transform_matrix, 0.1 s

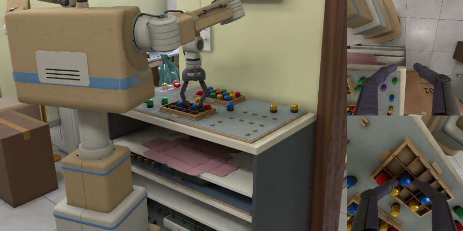R 377 -228 58, 0 0 -100, -42 91 0, 31, tips 0 -23 146, 0 24 147. L 316 260 185, -1 0 -100, 26 97 0, 35, tips 0 26 147, 0 -25 146. Base. Camera -1097 -814 550, 86 40 -32, 40 -91 -4
right matrix: -0.907 -0.422 0.002 0.377 -0.422 0.907 0.002 -0.228 -0.002 0.001 -1.000 0.058; gripper: 0.031; thumb: 0.000 -0.023 0.146; index: 0.000 0.024 0.147
left matrix: -0.967 0.255 -0.005 0.316 0.255 0.967 0.000 0.260 0.005 -0.001 -1.000 0.185; gripper: 0.035; thumb: 0.000 0.026 0.147; index: 0.000 -0.025 0.146
base: 0.000 0.000 0.000

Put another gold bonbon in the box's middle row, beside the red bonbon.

right matrix: -0.914 -0.406 0.009 0.381 -0.406 0.914 -0.001 -0.238 -0.008 -0.004 -1.000 0.073; gripper: 0.032; thumb: 0.000 -0.024 0.146
left index: 0.000 -0.025 0.147
